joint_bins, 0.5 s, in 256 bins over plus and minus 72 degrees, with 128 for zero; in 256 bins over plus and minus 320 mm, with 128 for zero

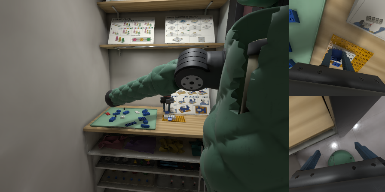R joints 60 39 -99 144 -146 98 -76, 423 -61 24, 34 0 -94, 0 -100 0, 110. L joints 41 63 -47 108 70 -94 58, 700 445 65, 0 0 -100, 38 -93 0, 30. Torso joints 758. Base. Camera -504 241 472, 92 31 -22, 32 -95 0

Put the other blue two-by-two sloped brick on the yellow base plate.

128 128 128 128 128 128 128 255 133 121 125 122 126 126 109 47 128 128 128 128
